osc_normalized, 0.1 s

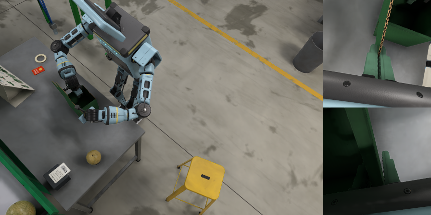R 437 -75 71, 0 -8 -100, -5 -100 8, 19. L 535 174 229, 1 -58 -82, -100 -5 2, 2. Base. Camera 772 908 1647, -40 -25 -88, -67 74 9

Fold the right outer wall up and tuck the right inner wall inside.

[0.000, 0.000, 0.000, 0.000, 0.000, 0.000, 0.72, 0.000, 0.000, 0.000, 0.000, 0.000, 0.000, 1.00, 0.000, 0.000, 0.000]
